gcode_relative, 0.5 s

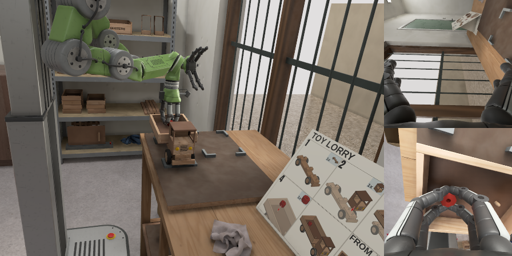R 399 46 910, -3 -6 -100, 24 -97 5, 0, tips 20 -2 144, 18 8 145, -18 5 144, -18 -6 144. L 590 222 1109, 33 -94 0, 0 -1 -100, 126, tips 18 97 130, 18 -97 132, -18 -98 131, -18 98 132. Base. Camera 136 -1144 1364, 28 89 -36, 96 -27 8

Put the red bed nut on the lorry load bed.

T1 G91 G1 X0.0 Y-0.3 Z20.9 A0.5 B-0.1 C10.3 S16.9
T1 M100 (thumb) 1.4 -24.5 7.8
T1 M100 (index) 0.0 26.6 10.0
T1 M100 (middle) 0.0 25.8 10.0
T1 M100 (ring) 0.0 -25.6 9.8
T2 G91 G1 X0.3 Y0.0 Z-0.2
